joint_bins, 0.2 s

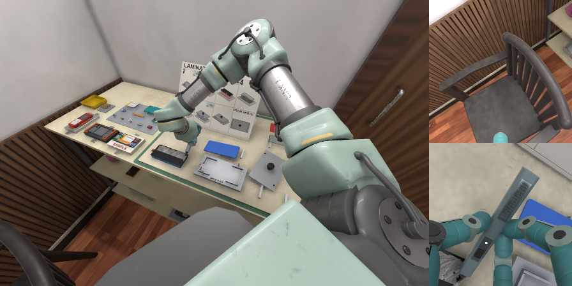R joints 109 24 -133 107 -137 89 26, 552 -241 94, 36 -43 -83, -82 -58 -5, 9, tips 0 -19 146, 6 7 143, -6 7 143. L joints 119 2 81 142 56 138 101, 353 489 335, 79 20 -58, 35 -92 16, 142, tips 0 82 147, 71 -41 147, -71 -41 147. Torso joints 382. Base. Head -33 47. Camera 93 -43 577, 57 -38 -73, -55 -83 0

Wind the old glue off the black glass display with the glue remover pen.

128 129 128 127 128 127 127 0 128 128 128 128 128 128 128 128 128 128 128 128 128 128 128 128 255 128 128 128 128 128 128 128 128 128 128 128 128 128 128 128
